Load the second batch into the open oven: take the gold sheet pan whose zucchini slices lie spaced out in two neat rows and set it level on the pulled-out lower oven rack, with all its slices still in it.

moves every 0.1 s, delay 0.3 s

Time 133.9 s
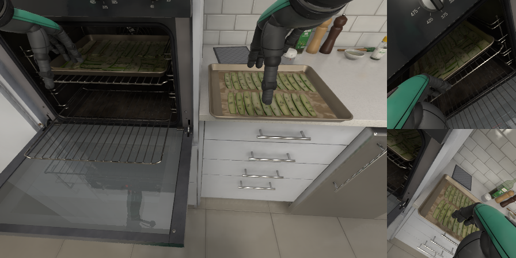C545 R529541323500600500505500600096t515488623i521606624m504606625r487607622l472604602e607516275 L424550349500600500495500400096t515512623i521394624m504394625r487393622l472396602e384553269

hold
R500497499e499502502 L500496499
R500490499e497505505 L500489499e502493500
R500481499e495502506 L500481499501500500500e503486500
R500476499e493498506 L500475499e504482501
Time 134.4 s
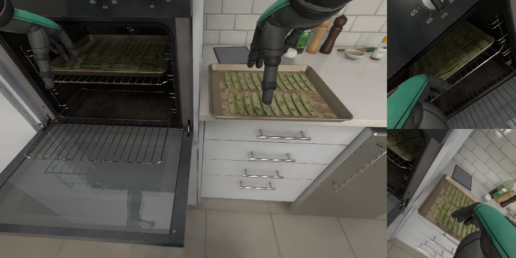C545 R529541323500600500505500600096t515488623i521606624m504606625r487607622l472604602e607516275 L424550349500600500495500400096t515512623i521394624m504394625r487393622l472396602e384553269

R500475499e493495505 L500474499e505480502
R500477499e494493503 L500477500e504480501
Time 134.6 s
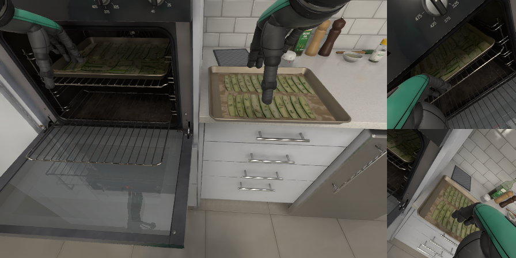C545 R529541324500600500505500600096t515488623i521606624m504606625r487607622l472604602e606520277 L424549350500600501495501400096t515512623i521394624m504394625r487393622l472396602e385553271

R500480500e495491501 L500481500e503481499
R500482501e496491501 L500481500e503481499
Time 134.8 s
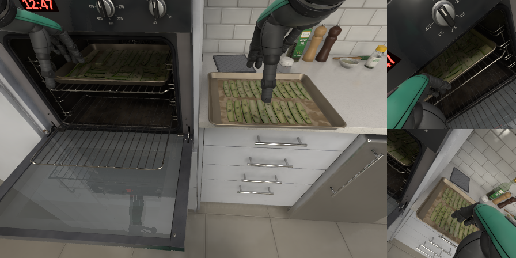C544 R529540326500600500506500600096t515488623i521606624m504606625r487607622l472604602e604524280 L425548352500600501495501400096t515512623i521394624m504394625r487393622l472396602e386554273

R500482501e495491501 L500481501e503481499
R500481500e494493502 L500482501e503481499
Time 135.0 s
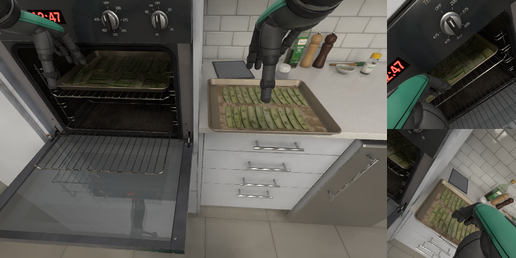C543 R529540327500600500506500600096t515488623i521606624m504606625r487607622l472604602e603527282 L425548353500600501495501400096t515512623i521394624m504394625r487393622l472396602e387555274

R500484500e494495502 L500484500e503483498
R500491501e495500502 L500491500e502487497
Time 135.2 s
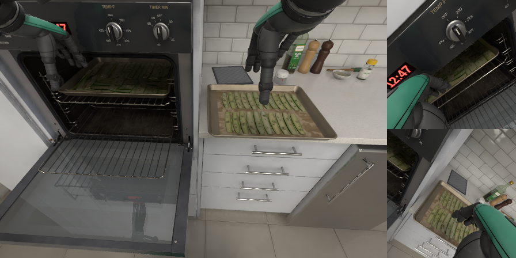C542 R529541329500600500506500600096t515488623i521606624m504606625r487607622l472604602e602530284 L425549355500600501495501400096t515512623i521394624m504394625r487393622l472396602e388555276

Re495504502 L500498501499500500500
hold
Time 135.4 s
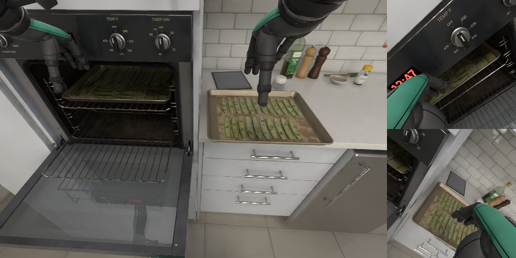C542 R529542330500600500506500600096t515488623i521606624m504606625r487607622l472604602e601533285 L425550356500600501495501400096t515512623i521394624m504394625r487393622l472396602e388557276

hold
L500498500
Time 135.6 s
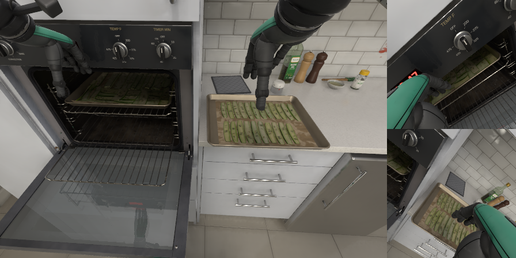C541 R529544331500600500506500600096t515488623i521606624m504606625r487607622l472604602e600537286 L425552357500600500495500400096t515512623i521394624m504394625r487393622l472396602e389558277

hold
R502501500
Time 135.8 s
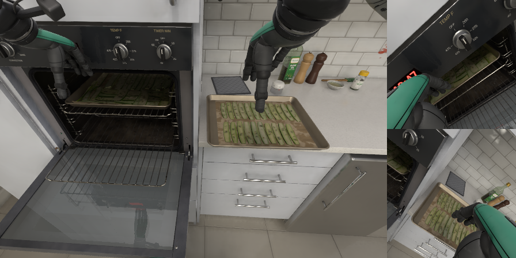C541 R529544331500600500506500600096t515488623i521606624m504606625r487607622l472604602e600537286 L425553357500600500495500400096t515512623i521394624m504394625r487393622l472396602e389558276

R506507502e508496493
R511515506e517495486
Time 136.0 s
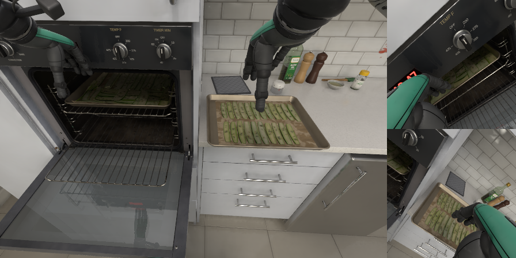C541 R529544331500600500506500600096t515488623i521606624m504606625r487607622l472604602e600537286 L425552357500600500495500400096t515512623i521394624m504394625r487393622l472396602e389557276

R518524510e522497480
R524533514500499500500e523507477
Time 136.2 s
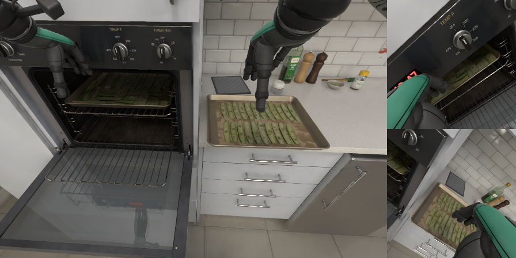C541 R530545331500600500506500600096t515488623i521606624m504606625r487607622l472604602e602537285 L425552357500600500495500400096t515512623i521394624m504394625r487393622l472396602e389557277

R530541517e522516475
R533546519e520521474
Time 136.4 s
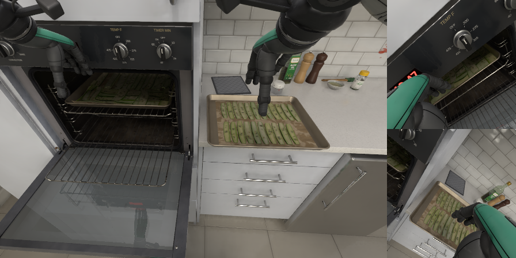C541 R534550333500600500506500600096t515488623i521606624m504606625r487607622l472604602e606536281 L425552357500600500495500400096t515512623i521394624m504394625r487393622l472396602e389557276

R534547519500499500500e519520473
R534547519
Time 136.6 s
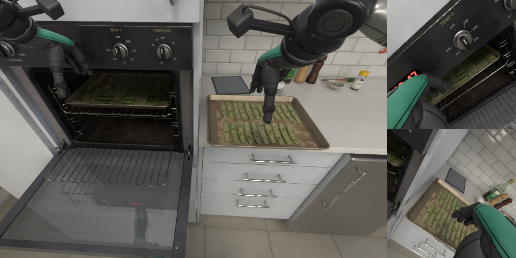C541 R540559337500600500505500600096t515488623i521606624m504606625r487607622l472604602e611539276 L425552357500600500495500400096t515512623i521394624m504394625r487393622l472396602e389557277

R532548518
R530547517
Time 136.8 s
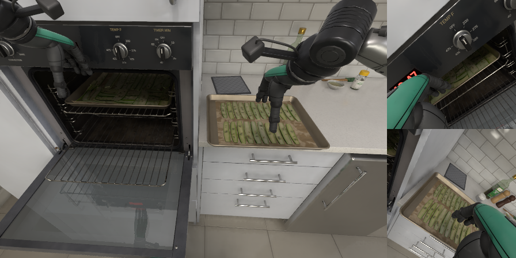C541 R547569341500600500504500600096t515488623i521606624m504606625r487607622l472604602e615543270 L425552357500600500495500400096t515512623i521394624m504394625r487393622l472396602e389557276

R527547516501500500500
R523545514
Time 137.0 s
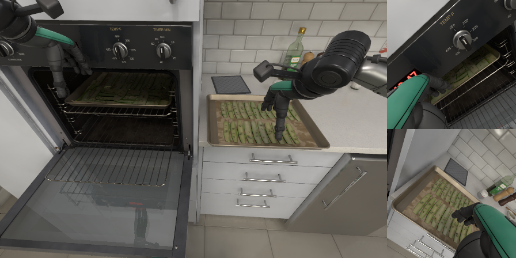C541 R554579345500600499503501600096t515488623i521606624m504606625r487607622l472604602e617546266 L425552357500600500495500400096t515512623i521394624m504394625r487393622l472396602e389557277

R518541511
R514534507
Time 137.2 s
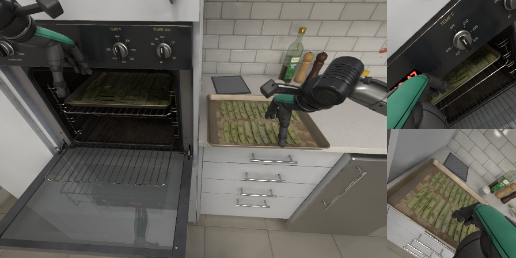C541 R560590348500600499503501600096t515488623i521606624m504606625r487607622l472604602e619549263 L425552357500600500495500400096t515512623i521394624m504394625r487393622l472396602e389557277

R509524504
R504514502
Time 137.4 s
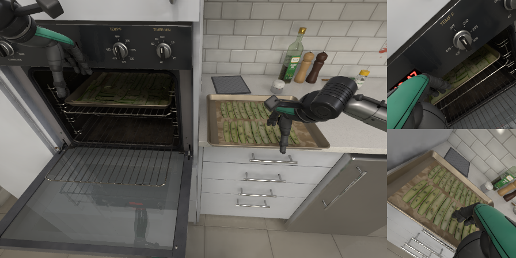C541 R564599351500600499503501600096t515488623i521606624m504606625r487607622l472604602e619551261 L425552357500600500495500400096t515512623i521394624m504394625r487393622l472396602e389557277

R501506501
hold
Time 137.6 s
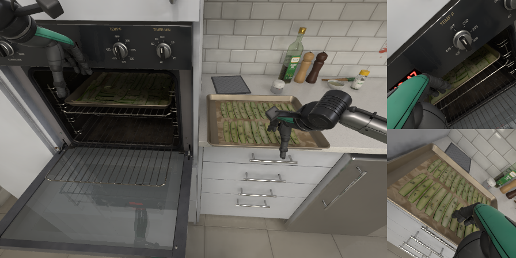C541 R566605352500600500503500600096t515488623i521606624m504606625r487607622l472604602e619553260 L425552357500600500495500400096t515512623i521394624m504394625r487393622l472396602e389557277

hold
hold
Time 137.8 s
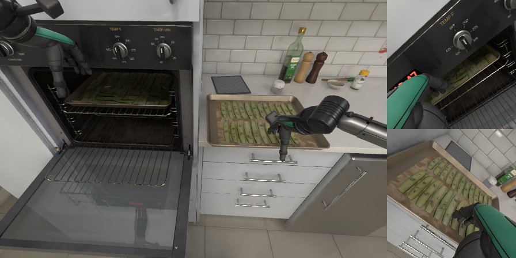C541 R566606352500600500503500600096t515488623i521606624m504606625r487607622l472604602e619553260 L425552357500600500495500400096t515512623i521394624m504394625r487393622l472396602e389557277

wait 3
R500499500
hold
R500499500
hold
R500501500 L502500499500501500500t500495501i500505501m500505500r500505500l500503502
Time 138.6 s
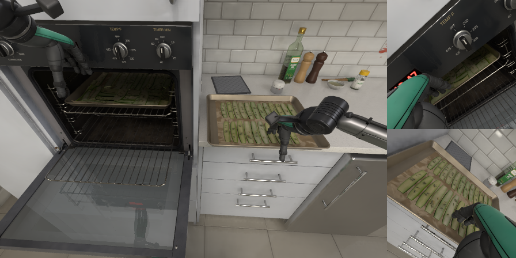C541 R566606352500600500503500600096t515488623i521606624m504606625r487607622l472604602e619553260 L425552357500600500495500400096t515512623i521394624m504394625r487393622l472396602e389557277

R500505500 L504502497500504500500t500490501i500510501m500511500r500511500l500508504
R500511500 L508506495499507501500t500489501i500512501m500512500r500512500l500509504
R500517501500499500500 L513509492497511501500t500487500i500512500m500512500r500512500l501508504
R500520501e498503501 L519512490496516501500t500488500i500511500m500512500r500512500l501506503
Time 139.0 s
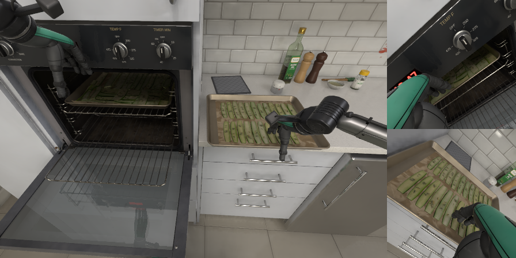C541 R566606352500600500503500600096t515488623i521606624m504606625r487607622l472604602e619554260 L425552357500600500493500400096t515509624i521398625m504397625r488397622l472397603e389558276

R500521501 L523516488495521502500t500497500i500501500m500501500r500506500l500506502
R500518501 L526518486495524503500t500483500i500508500m500505500r500506500l500508501
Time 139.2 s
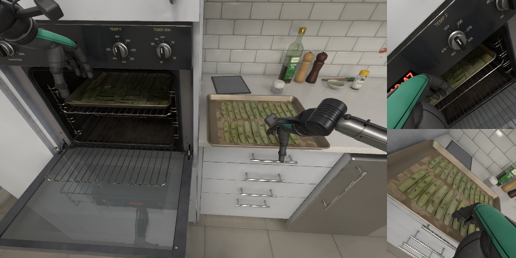C541 R566609352500600500503500600096t515488623i521606624m504606625r487607622l472604602e618555260 L427554355499600499487499401080t515501624i521407626m504406625r488405622l472404606e389558276

R500515500 L529520484494525503500t500496500i500504500m500504500l500501500
R500508498 L530520484494526503500l500502499
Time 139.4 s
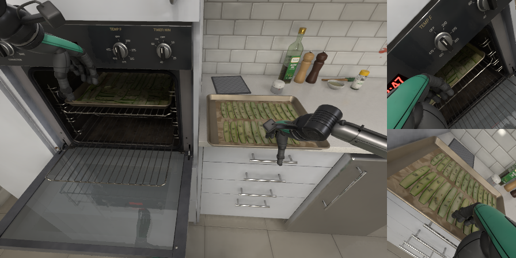C541 R566614353500600500502500600096t515488623i521606624m504606625r487607622l472604602e618556261 L432557353498600496474496404065t515493624i521414626m504413625r488413622l473408608e389560276

R500503493 L530520485494526504500m500503500
R499500486 L529519486494525505500
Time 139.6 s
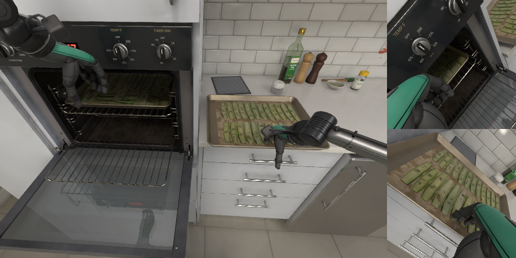C541 R566618353500600500502500600096t515488623i521606624m504606625r487607622l472604602e617557261 L437561350494600493457491410057t515486625i521416626m504414625r488415622l473414610e391561277

R498500479 L529518487494524505500m500501500
R499500476 L529517488494524506500e512499514
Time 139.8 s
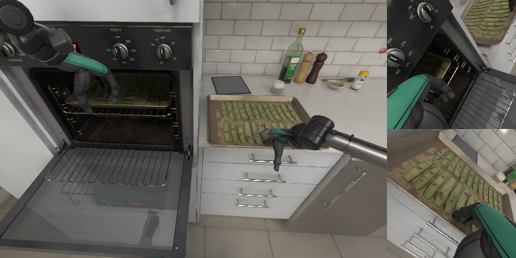C541 R566620352500600500502500600096t515488623i521606624m504606625r487607622l472604602e618557260 L444566346490599490441486421056t515488625i521417626m504416625r488417622l473414609e393563279

R498500475 L530518488495524507500e512494515
R498500474 L530518488496524508500e512492516
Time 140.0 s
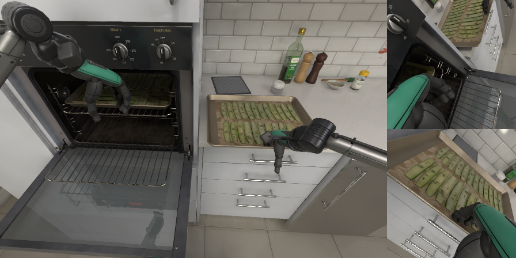C541 R566620349500600500502500600096t515488623i521606624m504606625r487607622l472604602e619556257 L450570343483598488428480434057t515489624i521417626m504418625r488417622l473415609e396564281

R497500474i500497501m500497500 L531517488496525509500e515492517
R498500476 L530517489497525509500e519495518
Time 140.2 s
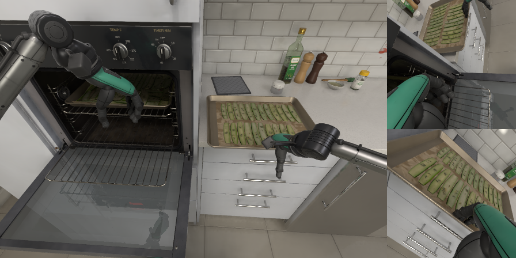C541 R565619344500600501502499600096t515488623i521608623m504608625r487607622l472604602e621555254 L456573341476596487418473449057t515489624i521417626m504418625r488417622l473415609e399563284

R499500482i500496502m500497501 L530517490498523509500e523498517
R499498488m500497501 L529518490499523509500
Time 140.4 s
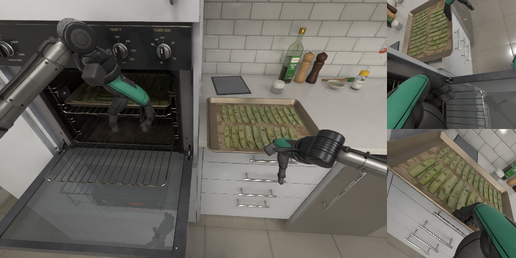C541 R565619338500600501503499600096t515488623i521608623m504608625r487607622l472604602e622554251 L462577338468594490413466465057t515489624i521417626m504418625r488417622l473415609e402561288

R499492495 L530517491500524510500
R500484500i500497501 L530517491501524510500
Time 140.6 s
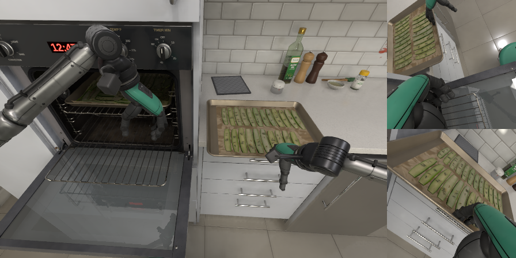C541 R565619334500600500502500600096t515488623i521607624m504608625r487607622l472604602e623553249 L468581337459591494410459483057t515489624i521417626m504418625r488417622l473415609e407561292

R503474502m500500499 L531516491502524510500
R511469500i500502499m500501500 L530516492503524510500
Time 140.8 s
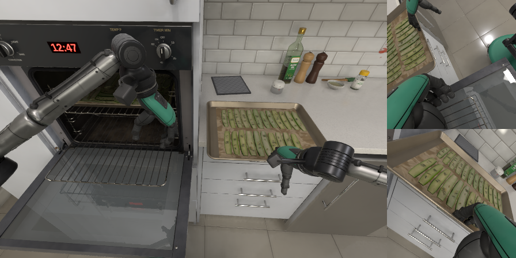C541 R564619332500600500503500600096t515488623i521605624m504606625r487607622l472604602e624552248 L474585335452588501412452499057t515489624i521417626m504418625r488417622l473415609e413561296

R525471494i500504499 L529516493504524510500
R536474488500501500500m500501500 L529516493505523510500
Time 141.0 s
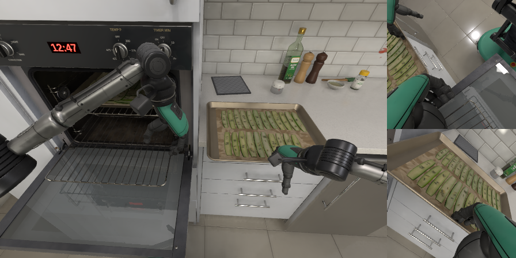C541 R564615332500600500502500600096t515488623i521602625m504605626r487607622l472604602e624550247 L481589334447584511417445514057t515489624i521417626m504418625r488417622l473415609e419561298

R542476484 L529516493506523510500
R544477483 L530516494507524509500
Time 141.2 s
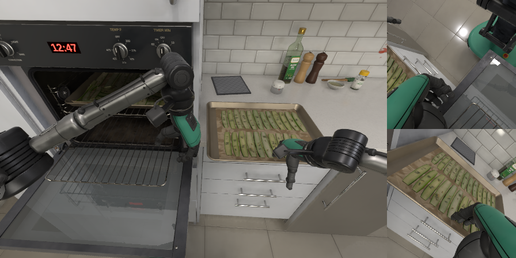C541 R568608332500600500502500600096t515488623i521601626m504606625r487607622l472604602e626546243 L487592332443579523426439527057t515489624i521417626m504418625r488417622l473415609e426561301

R544478484 L529516495508524508500
R543478484 L528516495508524508500
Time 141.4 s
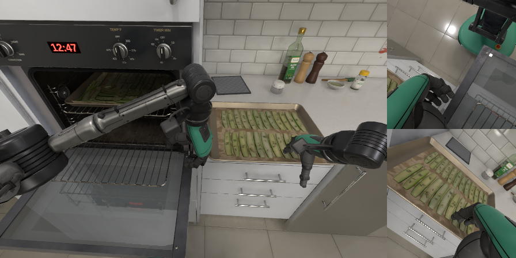C541 R576603329500600500503500600096t515488623i521604625m504606625r487607622l472604602e628539235 L493596332442573536436432536057t515489624i521417626m504418625r488417622l473415609e432561302

R544479484500501500500e495478465 L527516496509523507500
R544479484e493482468 L528516497510523506500
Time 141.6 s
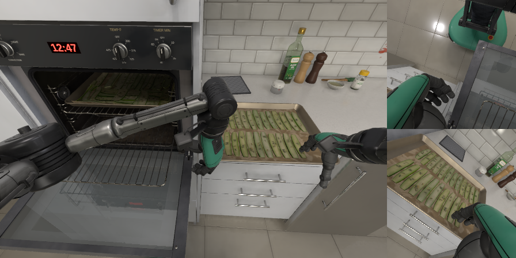C541 R586598325500600500503500600096t515488623i521604625m504606625r487607622l472604602e628533227 L500599331445567550449425543057t515489624i521417626m504418625r488417622l473415609e438561303

R543479484499501501500e492483471 L528516498511523506500
R540480485e493488475 L528516498511523505500
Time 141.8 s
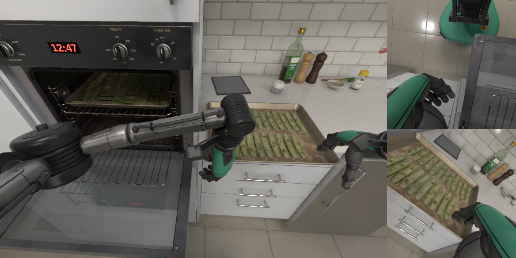C541 R595594322500600500503500600096t515488623i521604625m504606625r487607622l472604602e627528219 L506602331451560563462420546057t515489624i521417626m504418625r488417622l473415609e443560304

R534483487500501500500 L528516499511524504500
R527486490 L530516501513523503500
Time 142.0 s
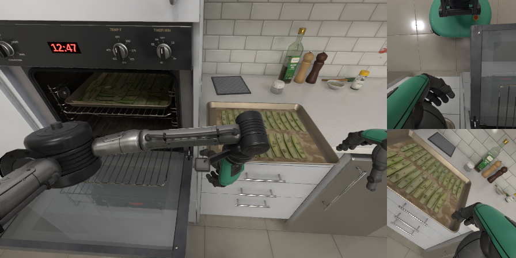C541 R605589319500600500504500600096t515488623i521604625m504606625r487607622l472604602e626524212 L513605331460552575474415545057t515489624i521417626m504418625r488417622l473415609e448560304

R518492493 L531518502514521502500
R511494496 L534519504516518502500e523508494
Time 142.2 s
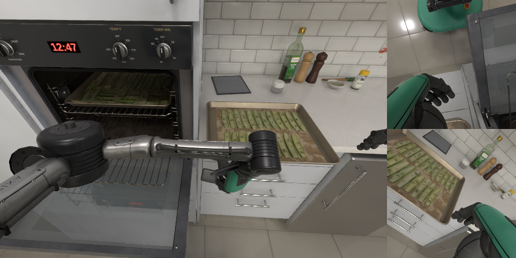C541 R613585316499600500505500600096t515488623i521604625m504606625r487607622l472604602e624522207 L519609331471544585485410541057t515489624i521417626m504418625r488417622l473415609e451560304

L539520506517514501500e527522486
L539519506516509500500e528531479
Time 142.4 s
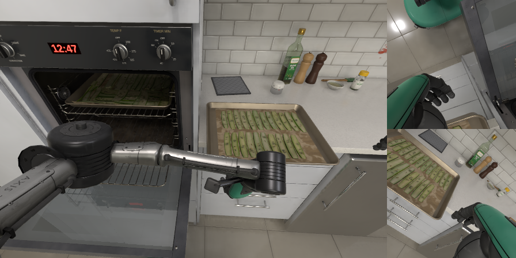C541 R618583314500600500505500600096t515488623i521604625m504606625r487607622l472604602e624522206 L526612332485534593493406533057t515489624i521417626m504418625r488417622l473415609e455560303

L533516505514505500500e526530476
L525512504512502500500e522523478
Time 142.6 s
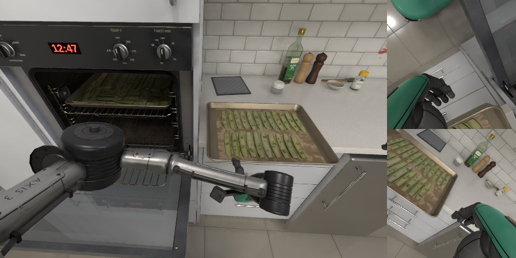C541 R620582313500600500505500600096t515488623i521604625m504606625r487607622l472604602e623522205 L534616333496522598499402522057t515489624i521417626m504418625r488417622l473415609e462564300

L517509503508501499500e516515483
L510506501504501499500e509509489
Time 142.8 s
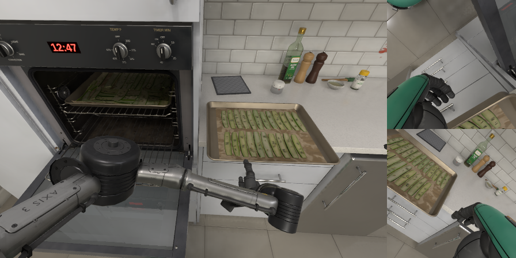C541 R620581313500600500505500600096t515488623i521604625m504606625r487607622l472604602e623521205 L544619335502508600500400508057t515489624i521417626m504418625r488417622l473415609e467570295

hold
L500501500
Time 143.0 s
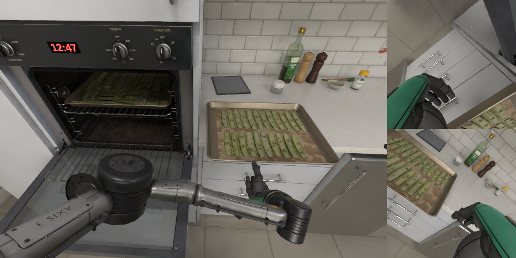C541 R620581313500600500505500600096t515488623i521604625m504606625r487607622l472604602e623521205 L548621336502502600501400502057t515489624i521417626m504418625r488417622l473415609e471574291

hold
hold
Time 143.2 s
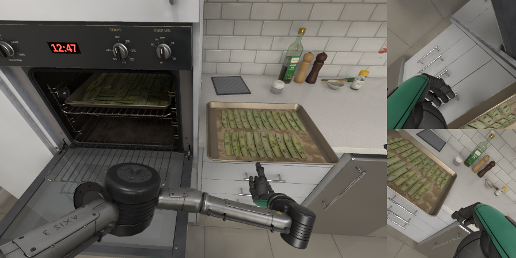C541 R620582313500600500505500600096t515488623i521604625m504606625r487607622l472604602e623521205 L550622336503500600500400500057t515489624i521417626m504418625r488417622l473415609e472575290

L501499506
L502499512e501503498
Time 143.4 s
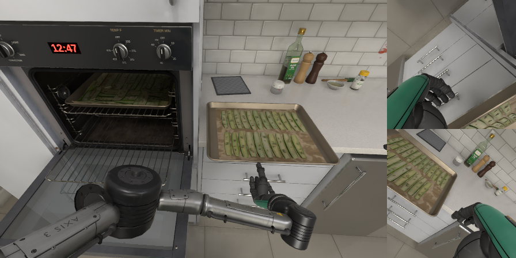C541 R620582313500600500505500600096t515488623i521604625m504606625r487607622l472604602e623521205 L550622336503500600500400500057t515489624i521417626m504418625r488417622l473415609e472575290

L503499518e502506496
L504498522e503506495
